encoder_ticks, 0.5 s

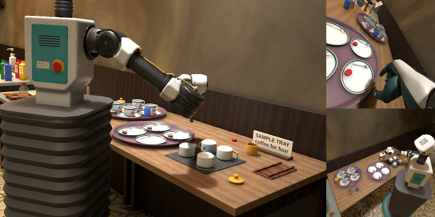R joints -3 57 112 60 -55 -13, 458 -398 914, 14 -6 -99, 87 49 9, 26, tips 15 18 125, 15 76 125, 6 43 74, -10 40 66, -21 39 59. Torso joints 369. Base. Camera -1174 -702 1320, 94 25 -22, 27 -96 5
2012,2702,3324,2726,1426,1898,26,15,18,125,15,76,125,6,43,74,-10,40,66,-21,39,59,369,0,0,2048

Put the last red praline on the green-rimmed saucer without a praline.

2063,2698,3203,2686,1449,2073,26,15,18,125,15,76,125,6,43,74,-10,40,66,-21,39,59,369,0,0,2048
